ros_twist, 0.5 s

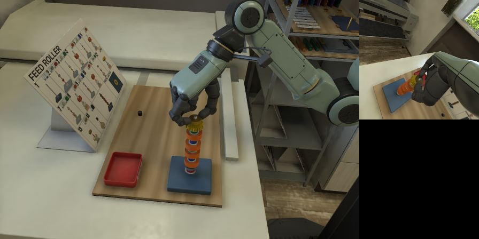R 580 0 219, -1 1 -100, 90 43 -1, 12, tips 22 33 128, 24 77 130, 8 52 84, -13 49 74. Base. Camera 659 532 663, -7 -77 -64, -100 6 3

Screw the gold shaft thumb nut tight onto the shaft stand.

twist: {linear: {x: -0.004, y: -0.002, z: 0.000}, angular: {x: -0.01, y: 0.00, z: -1.51}}
gripper: {position: 0.000}
thumb: {thumb_x: 0.001, thumb_y: 0.004, thumb_z: 0.001}
index: {index_x: 0.000, index_y: -0.003, index_z: 0.000}
middle: {middle_x: 0.000, middle_y: 0.000, middle_z: -0.010}
ring: {ring_x: 0.000, ring_y: 0.002, ring_z: -0.007}
cmd_vel: {linear: {x: 0.000, y: 0.000}, angular: {z: 0.000}}
